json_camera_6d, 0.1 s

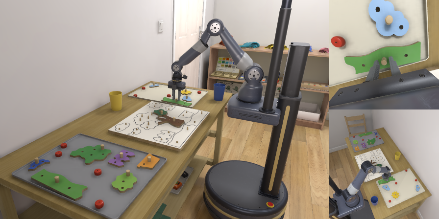R 81 -77 1701, -1 92 39, 88 19 -43, 30. Base. Camera 1449, 1 -92 -39
{"arm": {"position": [0.081, -0.077, 1.701], "rotation": [0.467, -0.340, 0.816, 0.884, 0.186, -0.428], "gripper": 0.030}, "base": [0.000, 0.000, 0.000]}

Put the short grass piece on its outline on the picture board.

{"arm": {"position": [0.082, -0.070, 1.704], "rotation": [0.467, -0.339, 0.816, 0.884, 0.187, -0.428], "gripper": 0.030}, "base": [0.000, 0.000, 0.000]}
